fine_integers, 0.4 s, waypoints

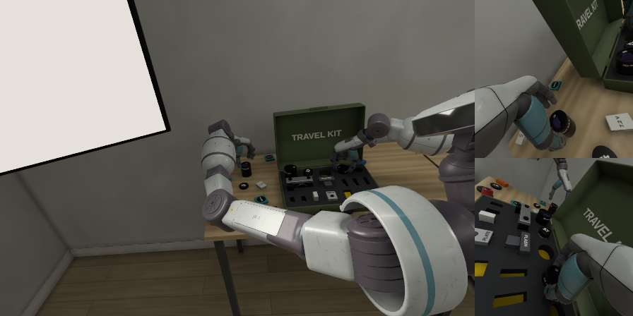R 742 -74 873, 0 2 -100, 65 76 1, 27, tips 21 25 153, 22 90 155, 9 55 79. L 938 363 897, 0 -1 -100, -68 73 -1, 73, tips 22 -11 153, 34 -104 154, 9 -105 154. Base. Camera -223 477 1601, 86 -6 -51, -15 -98 -14
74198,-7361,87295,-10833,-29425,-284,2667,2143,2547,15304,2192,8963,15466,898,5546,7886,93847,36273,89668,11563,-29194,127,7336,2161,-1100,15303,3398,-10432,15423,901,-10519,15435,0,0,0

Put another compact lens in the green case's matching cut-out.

74205,-7347,87293,-10832,-29422,-287,2940,2126,2329,15318,2173,9188,15430,900,5554,7885,93817,36249,87210,11562,-29196,130,5782,2168,-1913,15303,3396,-9553,15423,899,-9689,15436,7,18,0
